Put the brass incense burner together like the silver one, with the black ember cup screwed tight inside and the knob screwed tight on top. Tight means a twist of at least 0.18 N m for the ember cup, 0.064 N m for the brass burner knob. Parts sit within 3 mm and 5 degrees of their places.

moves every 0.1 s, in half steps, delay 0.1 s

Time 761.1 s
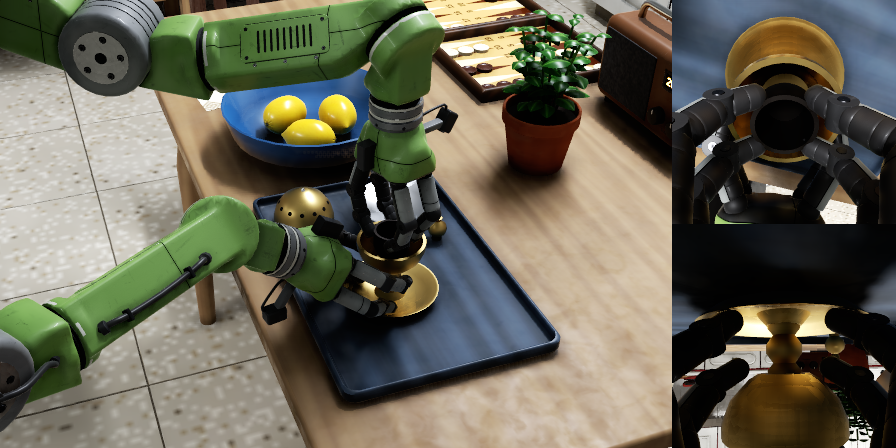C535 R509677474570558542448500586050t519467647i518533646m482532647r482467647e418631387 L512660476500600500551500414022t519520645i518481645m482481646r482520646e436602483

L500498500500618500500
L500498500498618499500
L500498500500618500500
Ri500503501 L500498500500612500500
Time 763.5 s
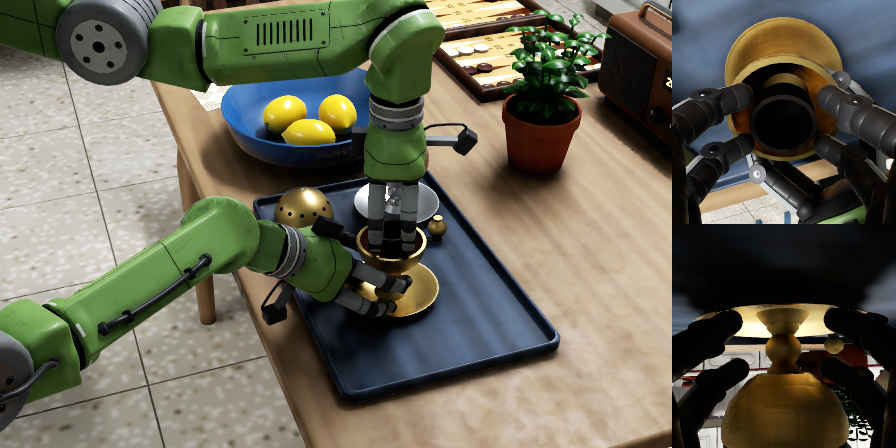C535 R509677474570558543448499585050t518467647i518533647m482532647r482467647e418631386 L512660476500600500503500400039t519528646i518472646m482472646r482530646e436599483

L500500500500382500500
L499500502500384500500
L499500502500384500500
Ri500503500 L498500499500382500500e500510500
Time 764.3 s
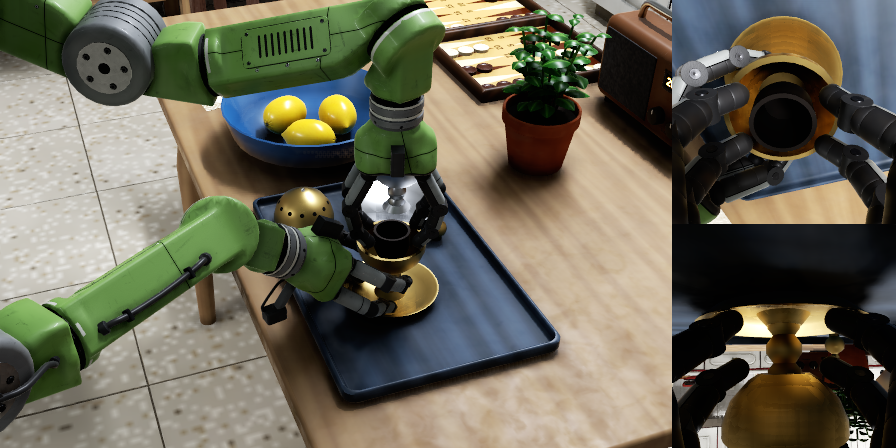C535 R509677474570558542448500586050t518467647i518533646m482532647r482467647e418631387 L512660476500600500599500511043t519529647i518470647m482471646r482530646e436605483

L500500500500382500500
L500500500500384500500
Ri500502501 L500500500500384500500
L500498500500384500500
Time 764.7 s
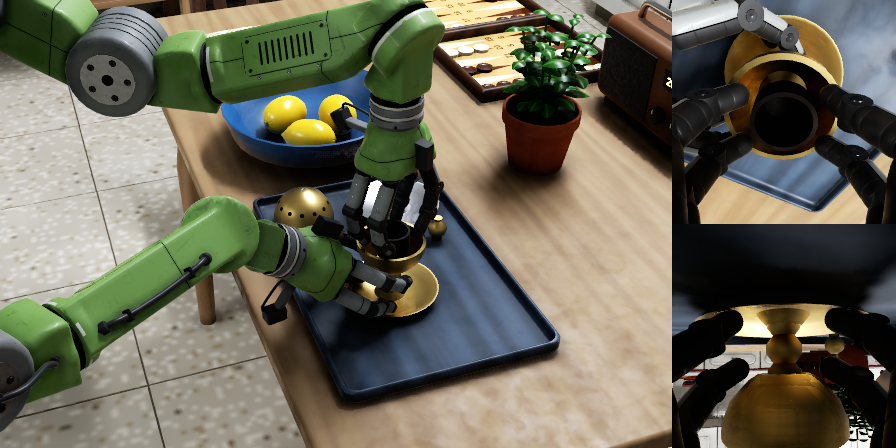C535 R509677474570558542448500586050t519467647i518533646m482532647r482467647e418631387 L512660476500600500567500574043t519529647i518470647m482471646r482530646e437609483

L498500499500382500500
Rt500499500 L498500501500382500500
L500500500500384500500
L499500502500384500500
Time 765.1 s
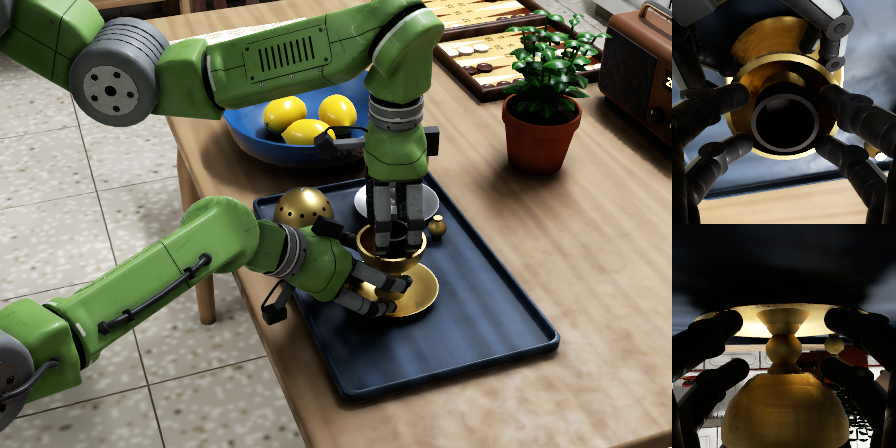C535 R509677474570558543448500585050t518467647i518533646m482532647r482467647e418631387 L512660476500600500481500598043t519529647i518470647m482471646r482530646e437612483

L500500500500384500500
L498500499500384500500
Rt501499500 L500498500500382500500
L499500502498382499500
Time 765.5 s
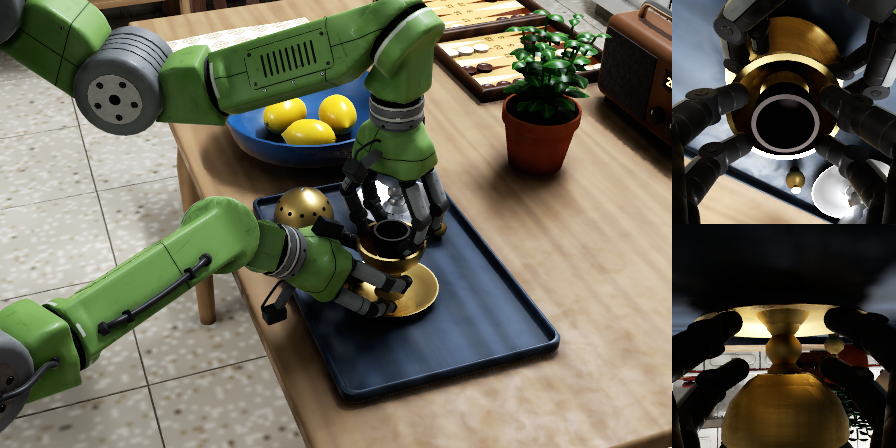C535 R509677474570558543448499585050t518467646i518533646m482532647r482467647e418631386 L512660476500600500415500553043t519529647i518470647m482471646r482530646e438614483

L499498502501390498500
R495518494 L498500499500428500500
hold
hold
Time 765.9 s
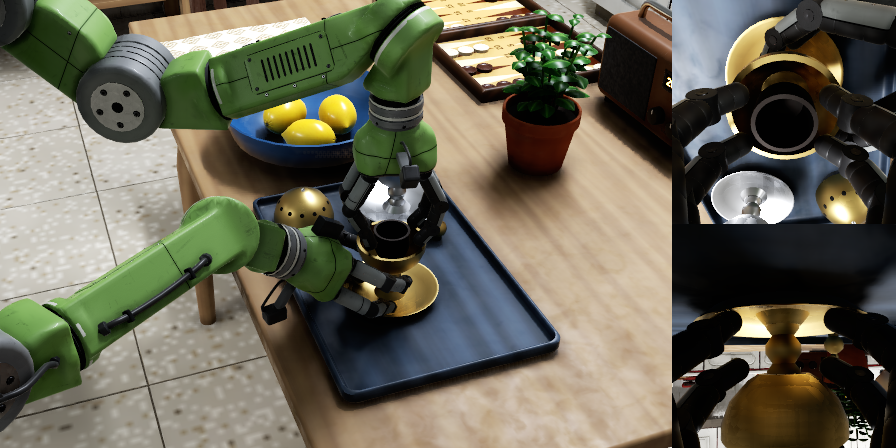C535 R509677474569558543448499585050t518467646i518533646m482532647r482467647e418631386 L512660476500600500401500484043t519529647i518470647m482471646r482530646e438616483

hold
Rt501500501
hold
L499502502
hold
Ri500502501
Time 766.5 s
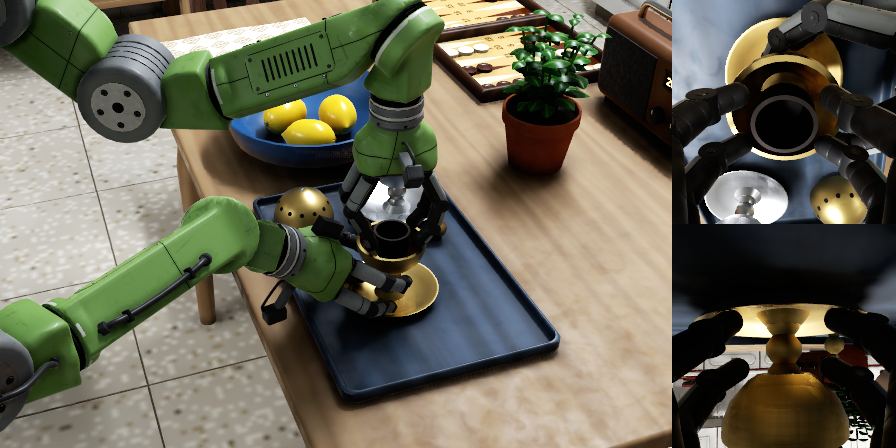C535 R509677474570558543448499585050t518467647i518533647m482532647r482467647e418631387 L512660476500600500402500483043t519529647i518470647m482471646r482530646e438616483

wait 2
Rt501499500 Lt499495500i500506500m500505500r500495500
L498500499m500510500r500490500
L498500499500502500500t500495500i500506500m500504500
Lt500495500i500506500m500505500r500496500
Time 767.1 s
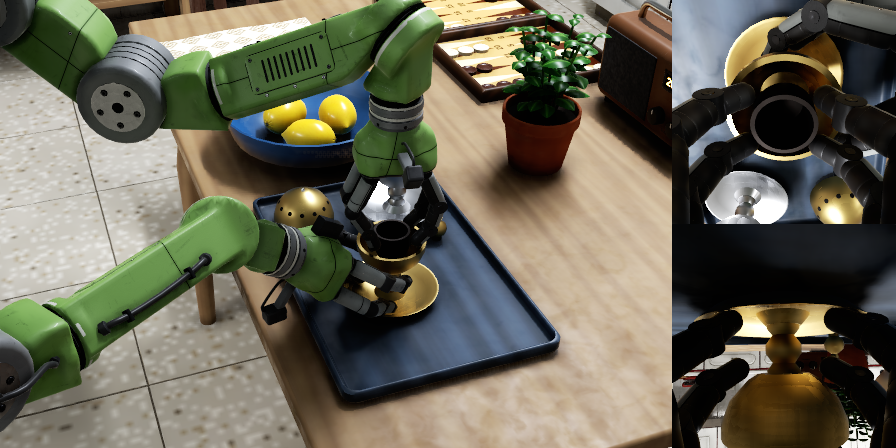C535 R509677474570558543448499585050t518467647i518533647m482532647r482467647e418631387 L512660476500600500402500483034t518525647i518475647m482477646r482524646e438617483

L499500502500504500500t500498499i500504499m500503499r500498499
L499500502500508500500t500492497i500513496m500513496r500488496
L499500502500522500500t500490496i500517493m500517494r500483494
Re498500499 L500498500500542500500i500515494m500515495r500485495e496490501
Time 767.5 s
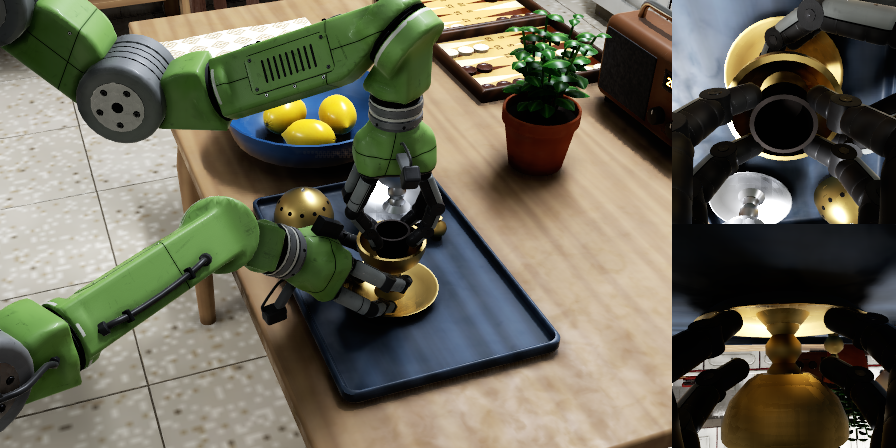C535 R509677474570558543448499585050t518467647i518533647m482532647r482467647e418631386 L512660476500600500401500487026t518521646i518479646m482480646r482521646e438617483

L498498499500574500500t500491497i500515494m500514495r500486495
L498498499500602500500r500486495
L498498499500616500500t499491497i500516495m500515495r500484495
L498498499500618500500t499490496i500518493m500517493r500483493
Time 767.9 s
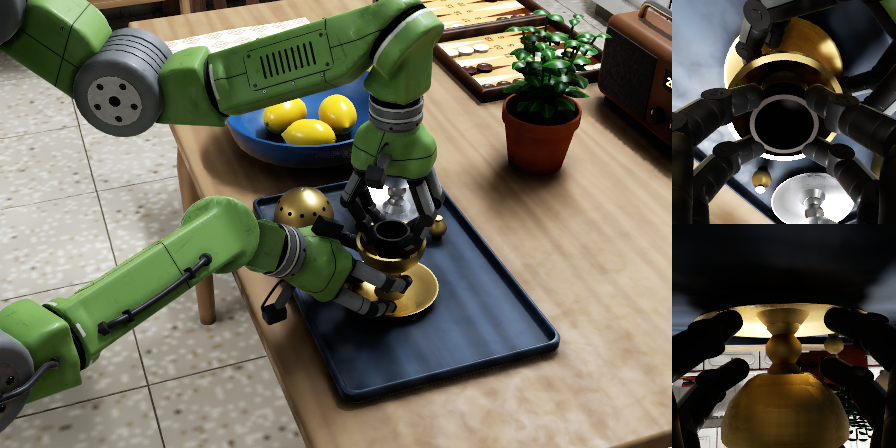C535 R509677474570558543448499585050t519467647i518533647m482532647r482467647e418631386 L512660476500600500410500543023t519519645i518480646m482481645r482520645e438615483

L500498500500618500500t499488496i500520493m500519493r500481493
L500498500500618500500t500489496i500519493m500518493r500482493
L498498499500618500500i500518493
L498498499500616500500m500517493r500483493
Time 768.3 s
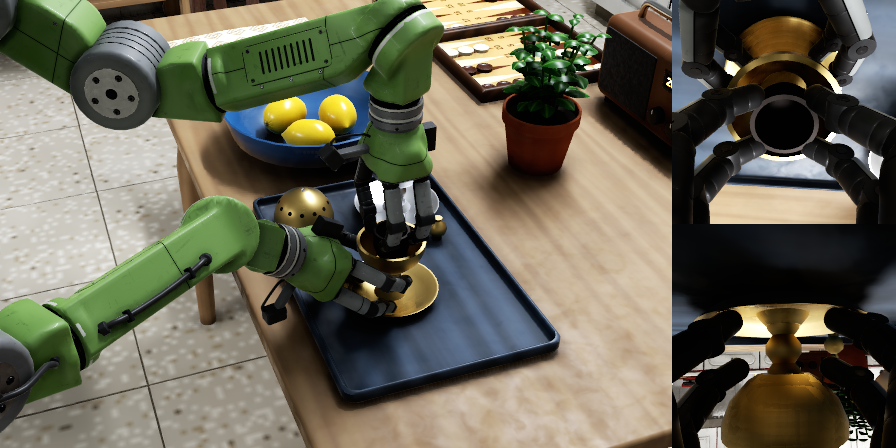C535 R509677474570558543448499585050t519467647i518533647m482532647r482467647e418631386 L512660476500600500471500596023t519519645i518480646m482481645r482519645e437612483

L500498500500618500500t499490497i500517494m500516494r500483494
L499498502500618500500
L499498502500618500500
Re498500499 L498498501500618500500t499491496i500516494m500515494r500485494e498478501
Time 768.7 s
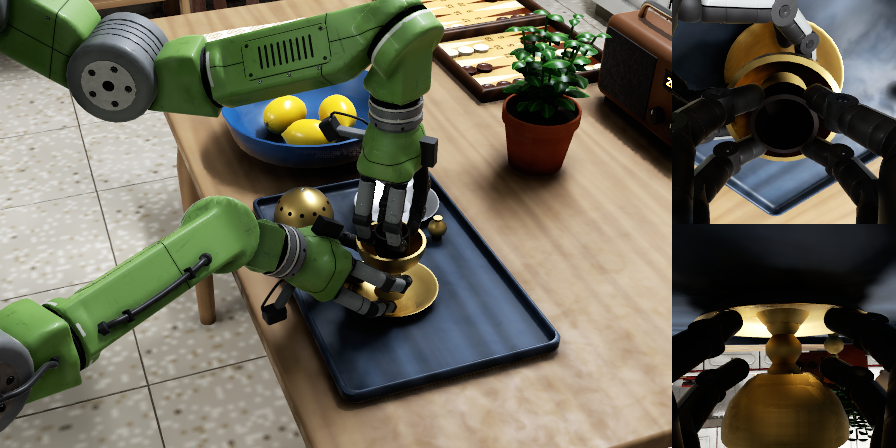C535 R509677474570558543448499585050t519467647i518533647m482532647r482467647e418631386 L512660476500600500551500586023t519519646i518480646m482481645r482519645e437610483

L499498502500618500500t499491497m500514495r500485495
L500498500500618500500t499492497i500515495r500486495
Rt500499501 L500498500500618500500
L500498500500618500500
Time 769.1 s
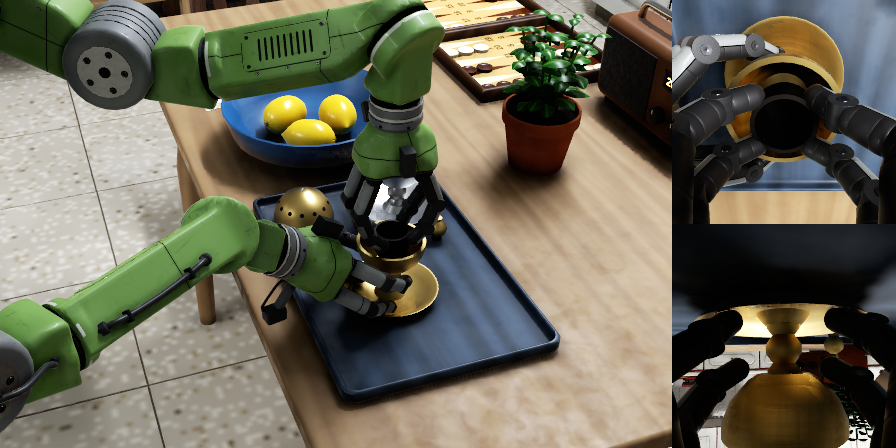C535 R509677474570558543448499585050t519467647i518533647m482532647r482467647e418631386 L512660476500600500598500520023t519519645i518480646m482481646r482519645e436606483

L500498500500618500500
L500498500500618500500
Rt501499500 L500498500500618500500
L500498500500618500500
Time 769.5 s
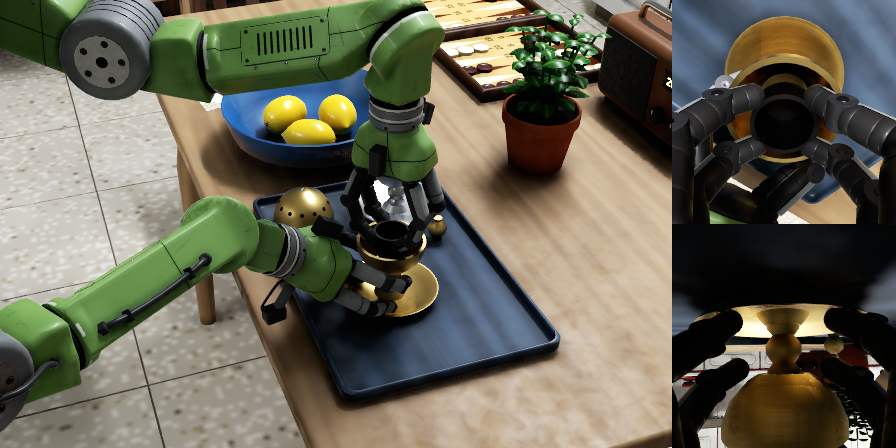C535 R509677474570558543448499585050t518467647i518533647m482532647r482467647e418631386 L512660476500600500581500441023t519519645i518480646m482481646r482519645e436603483

L500498500500618500500
Ri500502500 L500498500500618500500
L500498500500618500500
Rt501500500 L500498500500618500500
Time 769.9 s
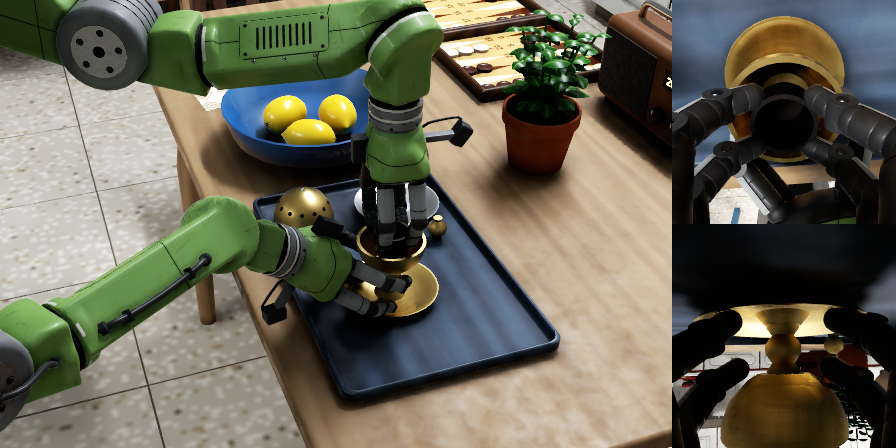C535 R509677474570558543448499585050t518467647i518533647m482532647r482467647e418631386 L512660476500600500511500401023t519519645i518480646m482481646r482519645e436600483

L500498500500618500500
L500498500500610500500
Ri500502501 L500498500500572500500
Li501514495m501514495r501486495
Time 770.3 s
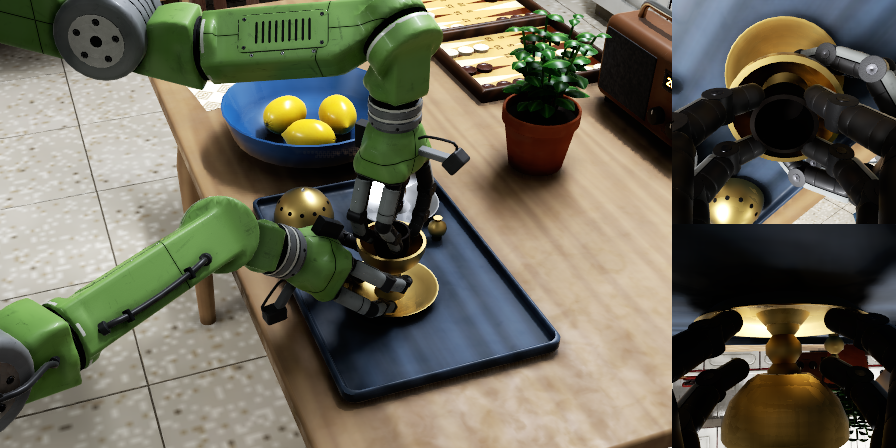C535 R509677474570558543448500585050t518467647i518533646m482532647r482467647e418631387 L512660476500600500438500422023t519519646i518480646m482481646r482519646e435597483

Li501514495m501514495r501486495
L500498500500500500500i501514495m501514495r501486495
Li501514495m501514495r501486495
hold
Lt499494498i501511496m501510496r501490496
Lt500498499i500504499m500504499r500496499
Rt501500500 L500498500500498500500t500501500i500499500m500499500r500501500
L500498500500496500500t500501500i500499500m500499500r500501500
L500498500500490500500t500502500i500498500m500498500r500501500
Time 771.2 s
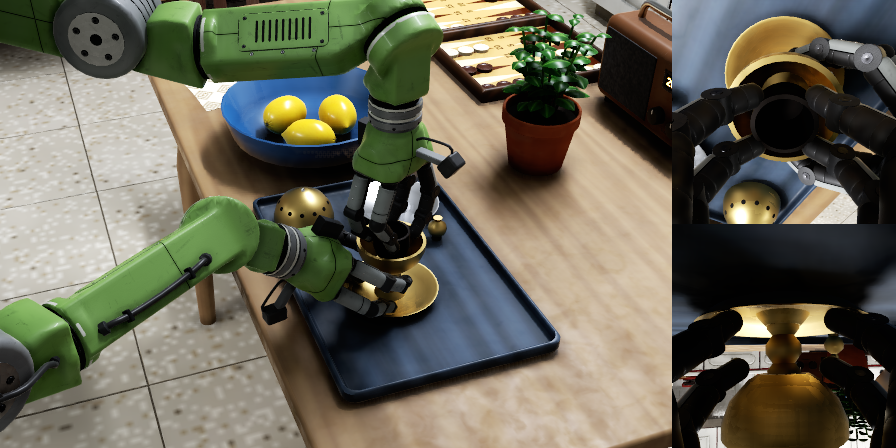C535 R509677474570558543448499585050t518467647i518533646m482532647r482467647e418631387 L512660476500600500434500425025t519521646i518479646m482480646r482521646e435597483

L498498499500472500500t500502500i500498500m500498500r500502500
L498500499500450500500t500506500i500494500m500493500r500506500
L500500500500420500500t500507500i500492500m500493500r500508500
L500500500500398500500i500494500e500508500
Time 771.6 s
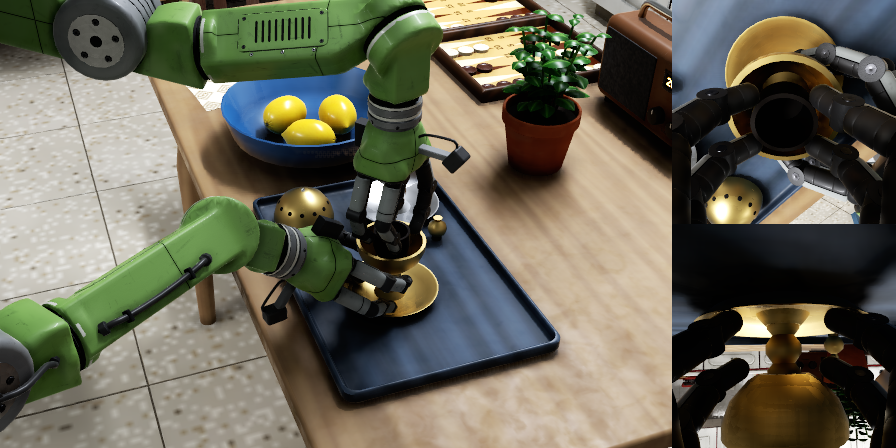C535 R509677474570558543448499585050t518467647i518533646m482532647r482467647e418631387 L512660476500600500449500414032t519524646i518476646m482477646r482524646e435598483

L500500500498386499500i500497500r500503500
Ri500501501 L498500499500382500500t499501501
L498500501500382500500m500499501
L498500499500382500500
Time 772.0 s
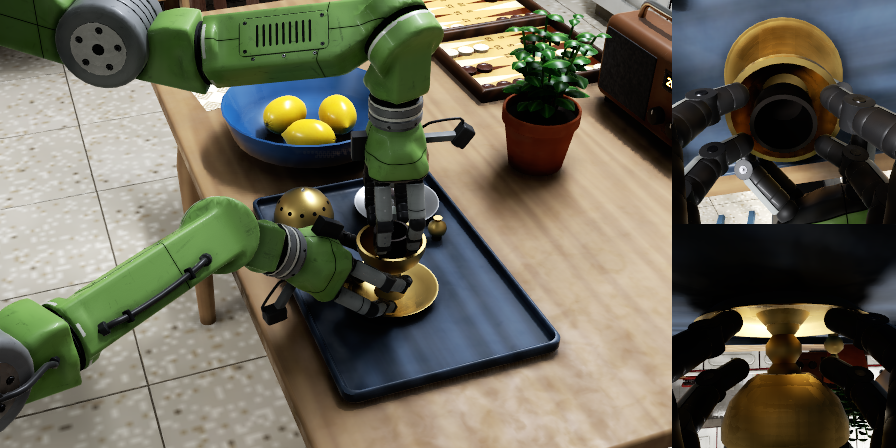C535 R509677474570558543448499585050t518467647i518533646m482532647r482467647e418631387 L512660476500600500523500403043t519530646i518470646m482471646r482530646e436600483

L500500500500382500500
L500500500500384500500r500500501
L500500500500384500500
L500500500500382500500
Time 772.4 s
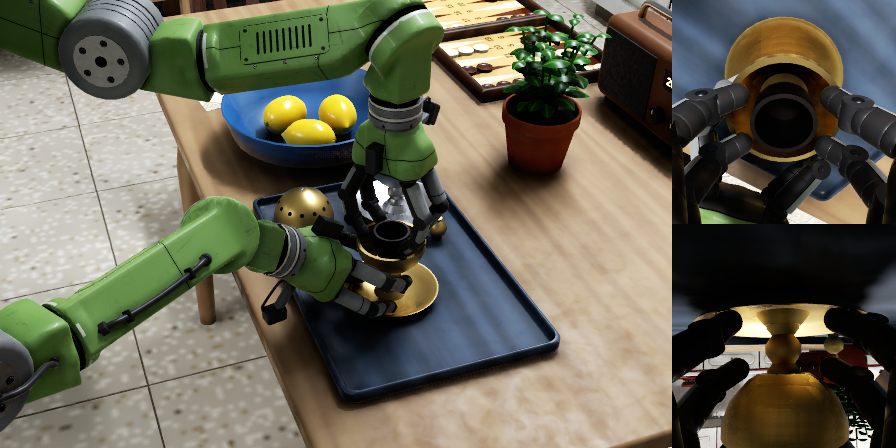C535 R509677474569558543448499585050t518467647i518533647m482532647r482467647e418631387 L512660476500600500582500442043t518530647i518470646m482471647r482530646e436604483

L500500500500382500500
L500500500500384500500
L498500499500384500500
L499498502500382500500
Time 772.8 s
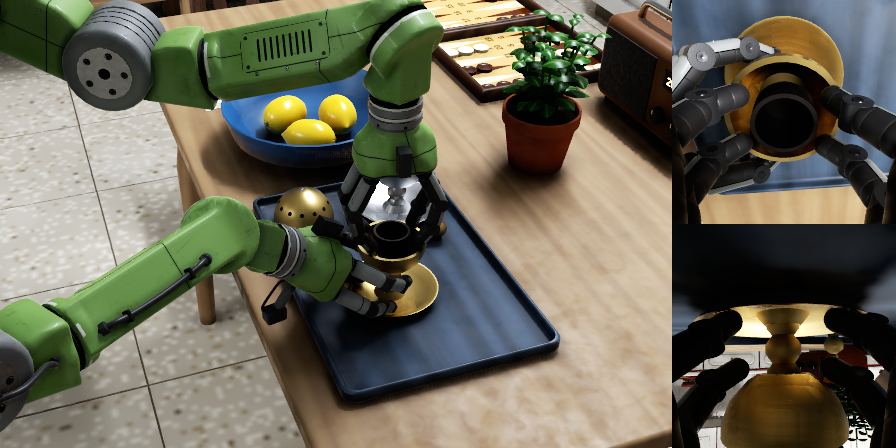C535 R509677474569558543448499585050t518467647i518533647m482532647r482467647e418631386 L512660476500600500595500531043t518530647i518470646m482471647r482530647e436607483

L500500500500382500500
L500500500500384500500
L500500500500384500500
L498500501500382500500e504508501
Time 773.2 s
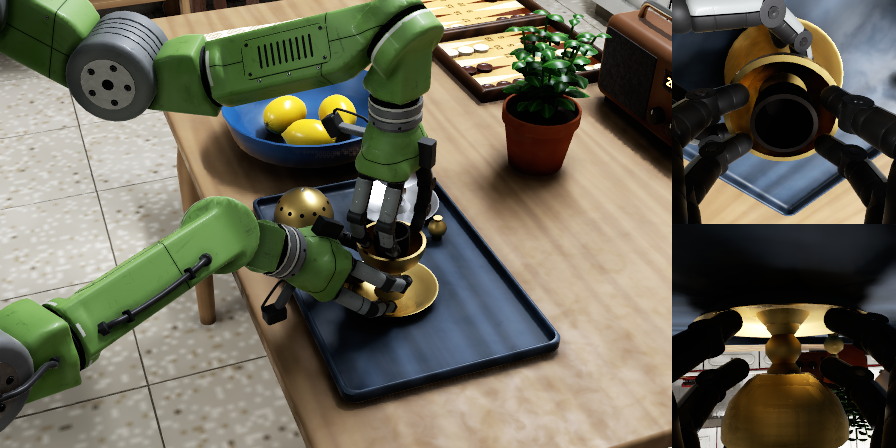C535 R509677474569558543448499585050t518467647i518533647m482532647r482467647e418631386 L512660476500600500542500591043t518530647i518470646m482471647r482530647e437610483

L499500502500382500500
L500500500498382499500
L500498500500382500500
L500500500500382500500
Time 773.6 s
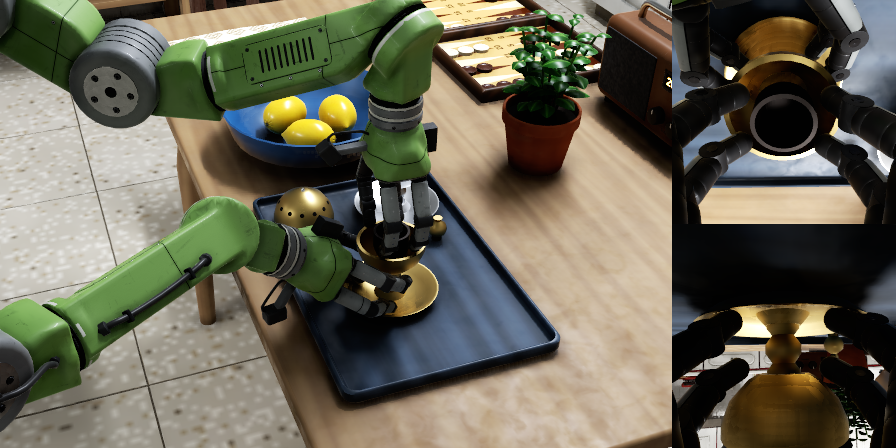C535 R509677474569558543448499585050t518467647i518533647m482532647r482467647e418631386 L512660476500600500461500592043t518530647i518470646m482471647r482530647e437612483

L500500500500384500500
L500500500500384500500
L499498502500382500500
L498500499500390500500
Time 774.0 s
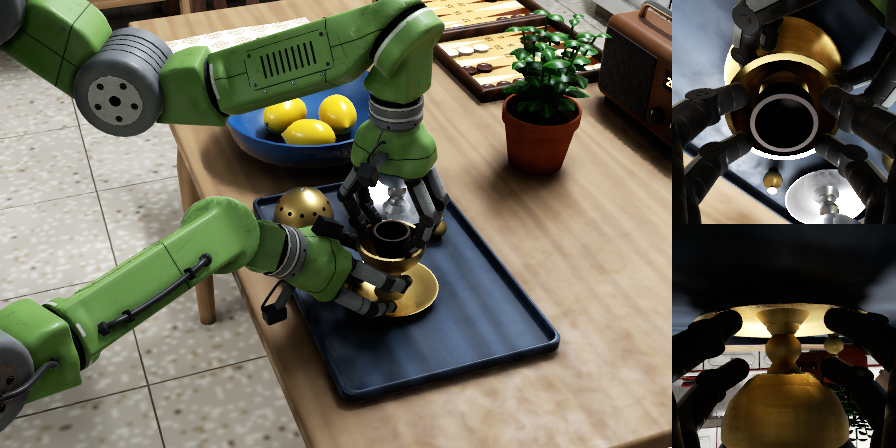C535 R509677474569558543448499585050t518467647i518533647m482532647r482467647e418631386 L512660476500600500406500534043t518530647i518470646m482471647r482529647e438615483

L498500499500430500500
L500500500500472500500
hold
hold
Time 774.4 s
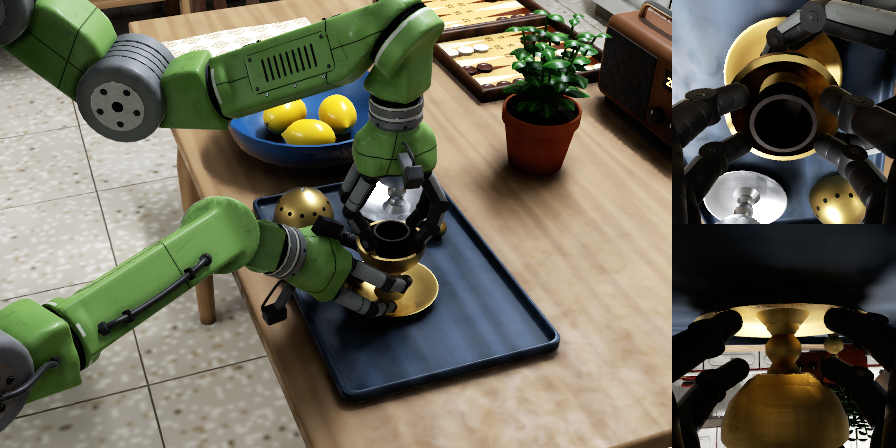C535 R509677474569558543448499585050t518467647i518533647m482532647r482467647e418631386 L512660476499600500402499482043t518530647i518470646m482471647r482529647e438616483

Lt500497500i500503500m500504500r500496500
Lt500495500i500508500m500506500r500494500
Ri500502501 L498500499501502498500t500495500i500510500
L498500499501504498500t500495500i500505500m500506500r500494500
L498500499500504500500t500495500i500504500m500505500r500495500
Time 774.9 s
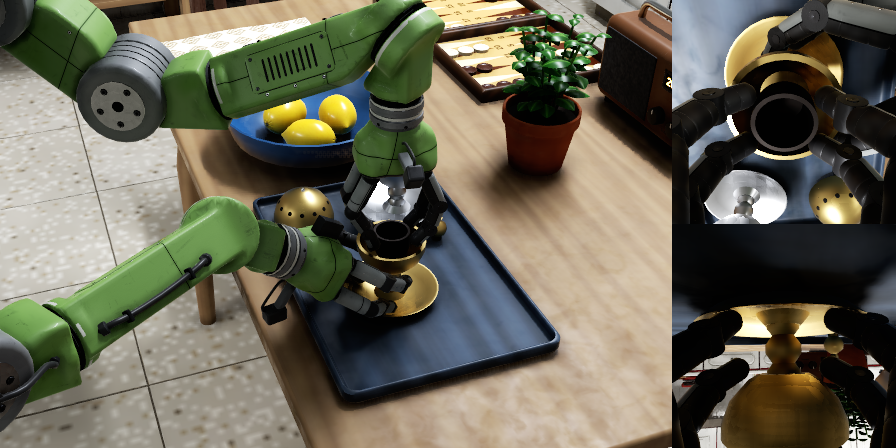C535 R509677474569558543448499585050t518467647i518533647m482532647r482467647e418631386 L512660476500600500402500482033t518525647i518476647m482475647r482525647e438616483

L499498502500508500500t500497499i500504499m500504499r500496499
L499500502500522500500t500493497i500512496m500511496r500489496
L500500500500544500500t500492497i500514495m500514495r500487495
L500500500500576500500i500512496m500511496r500489496
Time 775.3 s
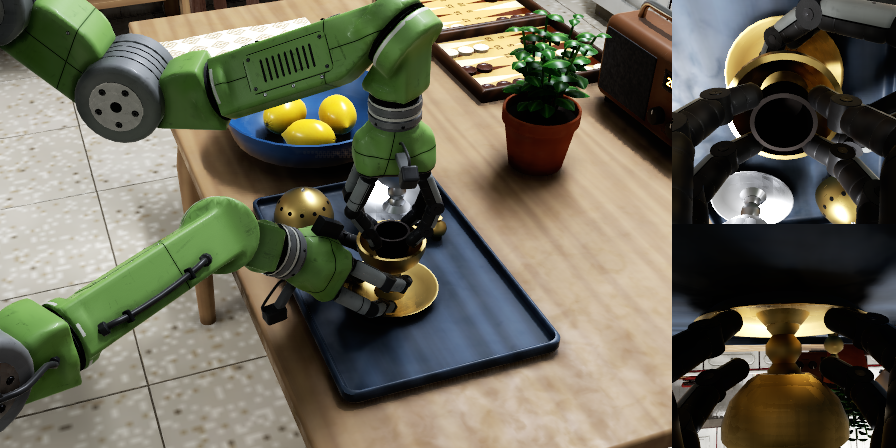C535 R509677474569558543448499585050t518467647i518533647m482532647r482467647e418631386 L512660476500600500401500490026t518522646i518479646m482479647r482520646e438616483

Rt502501500 L500498500500604500500i500513496m500511496r500489496
Re498500499 L498498501499616502500t500491497i500514495m500513495r500486495e498482501
L498498499499620502500t500490496i500516494m500515494r500485494
L500498500500620500500t500489496i500518493m500517494r500483494
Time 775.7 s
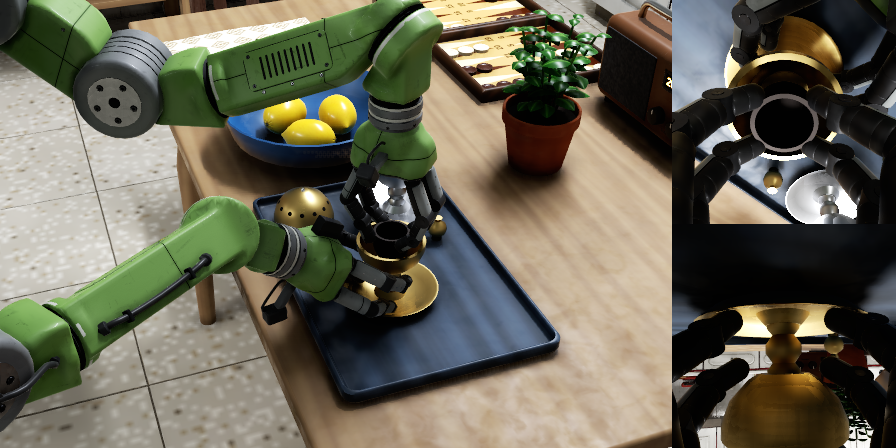C535 R509677474570558543448500585050t519467647i518533647m482532647r482467647e418631386 L512660476500600500415500552024t518521646i518480646m482481646r482520646e438614483

Rt501500500i500501501 L500498500500620500500m500516494
L498498501500622500500
L498498501500622500500
L499498502500620500500r500484494
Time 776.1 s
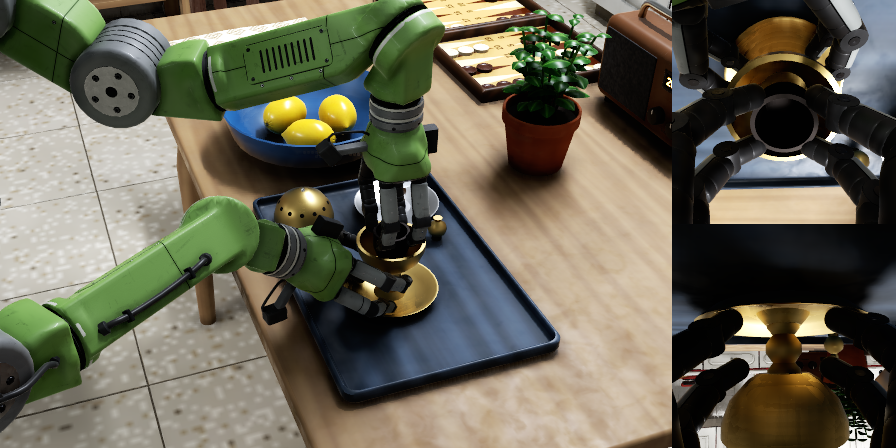C535 R509677474570558543448500585050t519467646i518533647m482532647r482467647e418631386 L512660476500600500483500599023t519520645i518481646m482481646r482519646e437612483

L499498502500620500500
L499498502500620500500
Ri500500501 L499498502500622500500t499491497i500517494m500514495
L499498502500622500500
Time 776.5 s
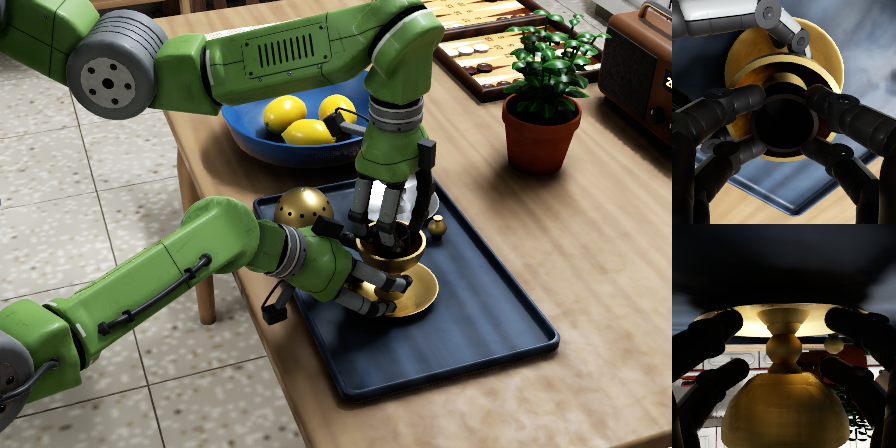C535 R509677474570558543448500585050t519467646i518534647m482532647r482467647e418631386 L512660476500600500563500578023t519520645i518481646m482481646r482519646e437609483

Rt500500501e498500499 L499498502501620498500e496478501
L499498502501620498500r500485495
L499498502500620500500
L500498500500620500500
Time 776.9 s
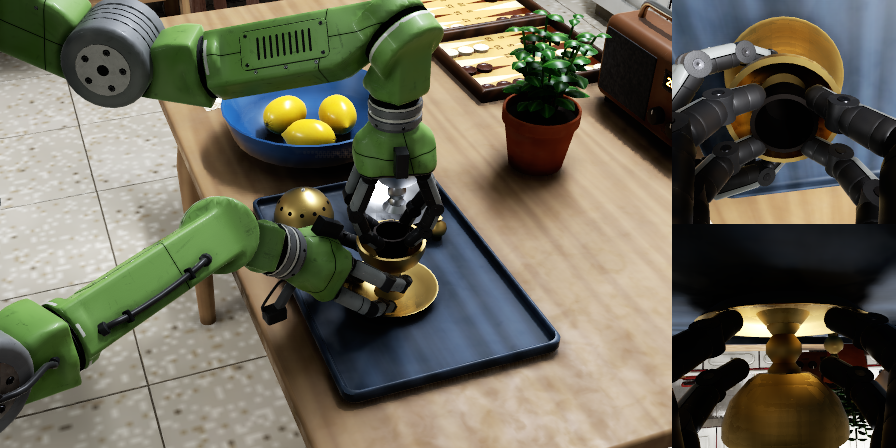C535 R509677474570558543448499585050t518467647i518533647m482532647r482467647e418631386 L512660476500600500600500504023t519520646i518481646m482481646r482519646e436605483

L500498500500622500500
L500498500500622500500t500491497i501516494m501513495
Rt501499500i500501500 L500498500500620500500
L500498500500608500500t500494498i501513496m501510497r501488496
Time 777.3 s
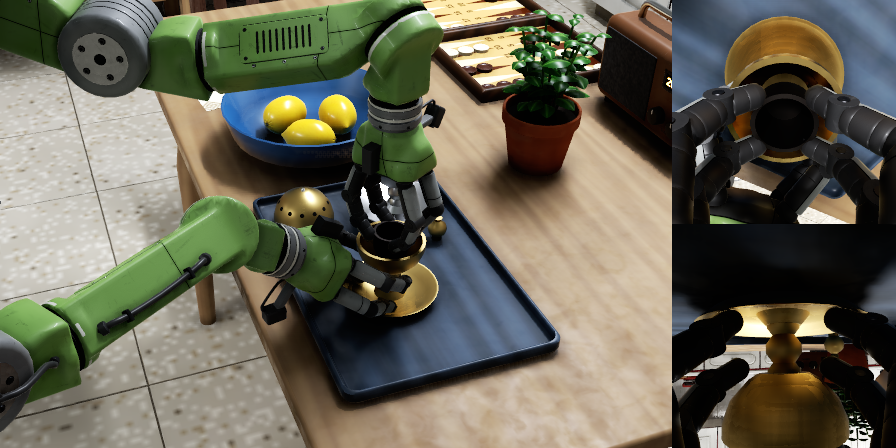C535 R509677474570558543448499585050t518467647i518533647m482532647r482467647e418631386 L512660476500600500569500427023t519520646i518481646m482481646r482519646e436602483

L500498500500594500500t499496499i501510497m501507498r501491497
Rt501499500i500501500 L500498500500580500500t499494498i501512496m501509497r501489496
Ri500501500 L500498500500568500500i501514494m501511496r501487495
Ri500501500 L500498500500554500500t499492497i501516494m501512496r501485495
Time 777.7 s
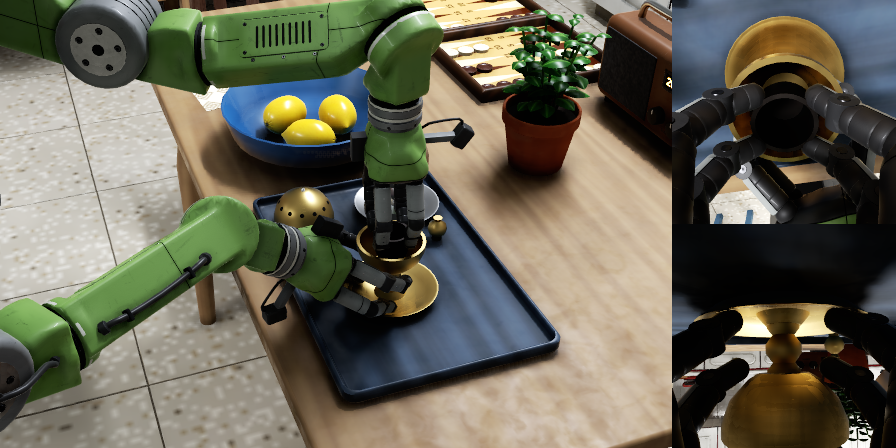C535 R509677474570558543448500586050t519467647i518533647m482532647r482467647e418631387 L512660476500600500508500400024t519520646i518480646m482481646r482520646e436600483

Rt500499500i500500501 L500498500500544500500i501516494m501512496r501485495
Ri500500501 L500498500500526500500i501515494m501511496r501485494
Ri500499500
hold
